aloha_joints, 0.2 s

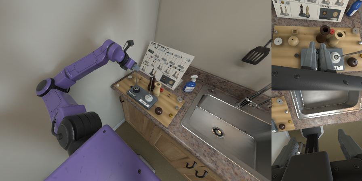R joints 142 0 18 26 59 -160 79, 553 -199 487, 0 0 -100, 0 -100 0, 94. L joints 138 99 66 127 60 84 -5, 485 369 263, 68 -15 -72, -21 -98 0, 11. Torso joints 804. Base. Head 41 49. Camera 109 51 603, 50 43 -75, 66 -75 0
[2.401, 1.727, 1.146, 2.224, 1.055, 1.461, -0.081, 0.12, 2.482, -0.003, 0.309, 0.451, 1.022, -2.792, 1.382, 1.00, 0.804, 0.000, 0.000, 0.000, 0.716, 0.849]

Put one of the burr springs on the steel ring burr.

[2.372, 1.761, 1.107, 2.249, 1.028, 1.401, -0.061, 0.00, 2.480, -0.004, 0.309, 0.448, 1.026, -2.797, 1.386, 1.00, 0.804, 0.000, 0.000, 0.000, 0.716, 0.849]
